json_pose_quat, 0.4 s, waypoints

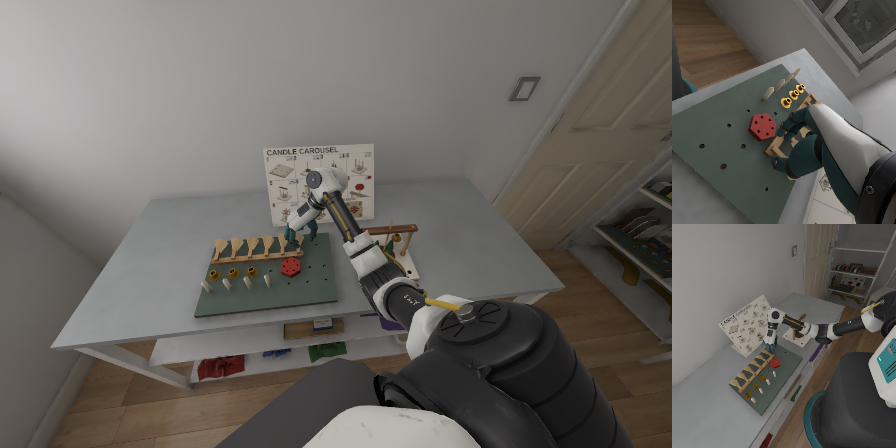R 509 -250 115, -1 1 -100, 24 97 1, 30, tips 15 24 124, 24 69 126, 6 69 125, -10 40 65, -22 39 59. Base. Head -36 45. Camera 72 -52 683, 56 -41 -72, -59 -81 2
{"arm": {"position": [0.509, -0.250, 0.115], "rotation": [0.004, -0.120, -0.993, -0.004], "gripper": 0.030, "thumb": [0.015, 0.024, 0.124], "index": [0.024, 0.069, 0.126], "middle": [0.006, 0.069, 0.125], "ring": [-0.010, 0.040, 0.065], "little": [-0.022, 0.039, 0.059]}, "base": [0.000, 0.000, 0.000], "head": [-0.626, 0.779]}

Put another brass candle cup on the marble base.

{"arm": {"position": [0.548, -0.111, 0.101], "rotation": [0.000, -0.021, -1.000, 0.000], "little": [-0.021, 0.039, 0.059]}}
